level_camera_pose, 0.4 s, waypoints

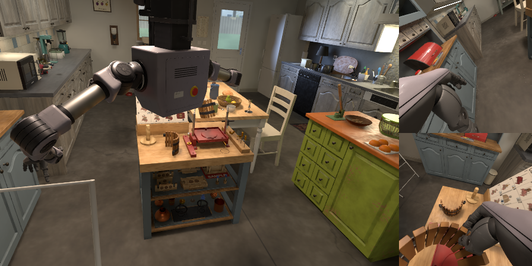R 28 565 1679, 36 90 -27, -93 37 0, 3, tips 15 37 124, 21 55 126, 5 54 125, -11 47 121, -29 50 109. L -674 702 912, 0 100 0, 72 0 -69, 96, tips 15 12 123, 26 -105 124, 5 -106 125, -16 -106 122, -40 -102 103. Base. Camera 1653, 3 43 90, 100 -7 0
R507641670536590473407537500003t500500500i500500500m500500500r500500500l500500500 L331676478500600500572500431096t500500500i500500500m500500500r500500500l500500500 B500500500

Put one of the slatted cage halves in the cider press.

R515657684516597485403519517000t509547468i497469482m500487492r500496498
